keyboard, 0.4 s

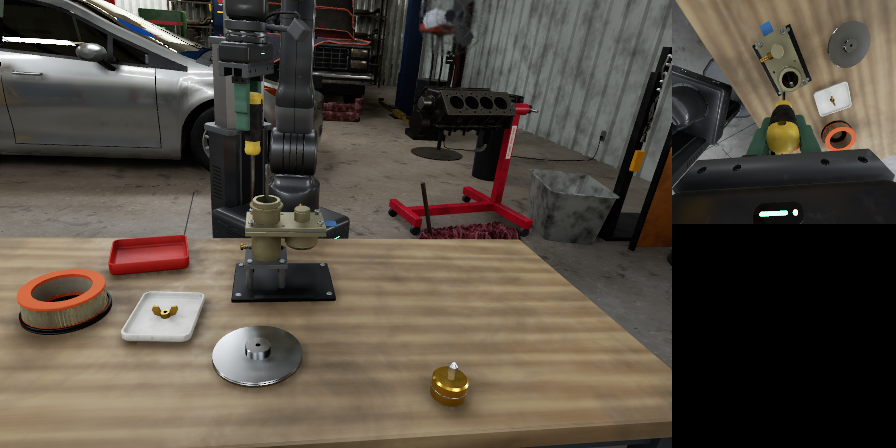R -135 148 768, 0 100 0, -23 0 -97, 32. Base. Camera 439, 3 39 92, 100 -7 0

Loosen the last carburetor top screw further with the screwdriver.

> d4 w5 e48 x10
